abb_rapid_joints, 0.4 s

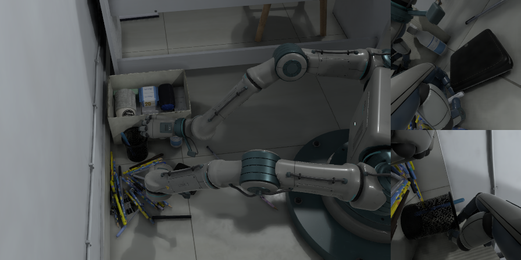R joints 100 -12 21 58 10 46 -82, 771 12 89, 69 -30 -66, 69 55 47, 0, tips 15 40 122, 17 56 121, 6 35 81, -9 30 73, -18 32 66. L joints 99 11 13 53 50 -50 -107, 664 142 -4, 18 0 -98, -18 98 -3, 0, tips 17 -36 103, 20 -55 103, 6 -36 85, -9 -31 77, -18 -32 69. Torso joints 20. Camera 342 805 1190, 19 -60 -78, -96 -30 0
T_ROB_R: MoveAbsJ [99.5,-12.3,20.7,57.7,9.7,46.1,-82.2], vmax, fine, tool0;
T_ROB_R: g_MoveTo 0.0;
T_ROB_R: Set_thumb [15.0,40.1,122.1];
T_ROB_R: Set_index [16.7,56.4,121.0];
T_ROB_R: Set_middle [6.1,35.1,81.4];
T_ROB_R: Set_ring [-8.5,30.3,72.9];
T_ROB_R: Set_little [-18.2,31.7,65.9];
T_ROB_L: MoveAbsJ [98.7,11.4,13.3,52.5,49.8,-49.6,-106.9], vmax, fine, tool0;
T_ROB_L: g_MoveTo 0.0;
T_ROB_L: Set_thumb [17.3,-36.4,103.2];
T_ROB_L: Set_index [19.6,-55.0,102.7];
T_ROB_L: Set_middle [6.4,-35.7,84.7];
T_ROB_L: Set_ring [-8.6,-31.2,76.7];
T_ROB_L: Set_little [-18.0,-31.7,68.8];
Set_torso [20.4];

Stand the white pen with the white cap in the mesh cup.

T_ROB_R: MoveAbsJ [99.6,-12.3,20.7,57.8,9.6,46.1,-82.2], vmax, fine, tool0;
T_ROB_R: Set_thumb [15.9,45.4,120.3];
T_ROB_R: Set_index [17.5,53.4,120.3];
T_ROB_R: Set_middle [6.5,34.5,82.0];
T_ROB_R: Set_ring [-8.7,30.2,71.8];
T_ROB_R: Set_little [-17.5,32.0,66.8];
T_ROB_L: MoveAbsJ [99.6,11.4,13.3,53.3,49.6,-49.6,-106.7], vmax, fine, tool0;
T_ROB_L: Set_thumb [18.3,-44.8,99.1];
T_ROB_L: Set_index [21.4,-46.5,97.8];
T_ROB_L: Set_middle [6.5,-32.8,78.4];
T_ROB_L: Set_ring [-8.5,-29.8,71.5];
T_ROB_L: Set_little [-16.1,-30.0,62.1];
